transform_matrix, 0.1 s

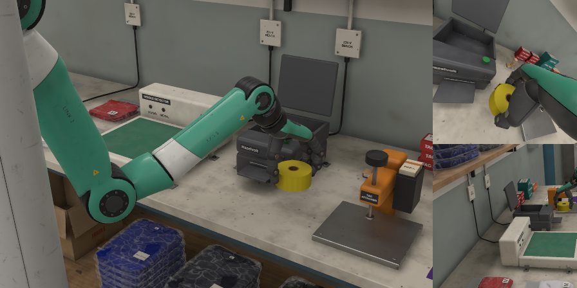R 290 -558 99, 0 -1 -100, 33 -94 1, 80, tips 21 9 153, 30 109 155, 5 111 154. Camera -818 -186 729, 89 -15 -43, -18 -98 -2
matrix: 0.944 0.331 0.002 0.290 0.331 -0.944 -0.007 -0.558 -0.001 0.007 -1.000 0.099; gripper: 0.080; thumb: 0.021 0.009 0.153; index: 0.030 0.109 0.155; middle: 0.005 0.111 0.154

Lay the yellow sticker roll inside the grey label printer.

matrix: 0.955 0.298 0.000 0.295 0.298 -0.955 0.001 -0.559 0.000 -0.001 -1.000 0.149; gripper: 0.066; thumb: 0.022 0.028 0.152; index: 0.029 0.096 0.155; middle: 0.006 0.102 0.154
